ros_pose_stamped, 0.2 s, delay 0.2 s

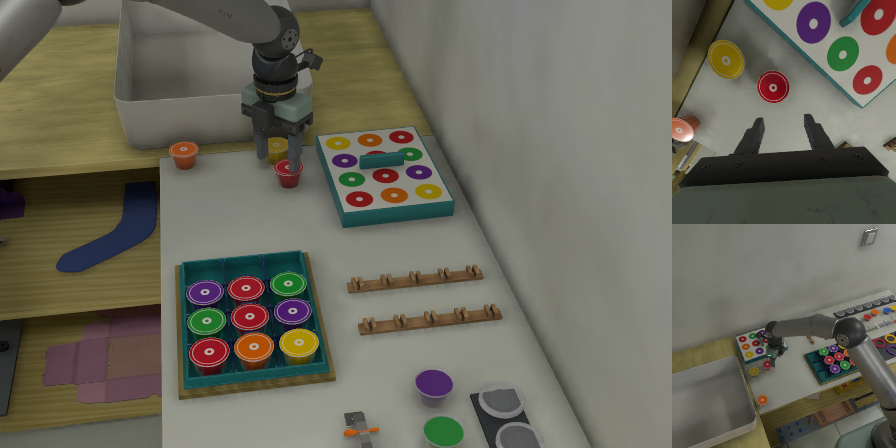R 581 283 82, 0 0 -100, 71 -71 0, 57. Camera 471 -909 843, 14 79 -60, 99 -17 1
pose: {position: {x: 0.5808, y: 0.2827, z: 0.0818}, orientation: {x: -0.924, y: -0.383, z: 0.002, w: 0.001}}
gripper: {position: 0.0569}

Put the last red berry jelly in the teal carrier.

pose: {position: {x: 0.6008, y: 0.3224, z: 0.0627}, orientation: {x: -0.924, y: -0.383, z: 0.000, w: 0.001}}
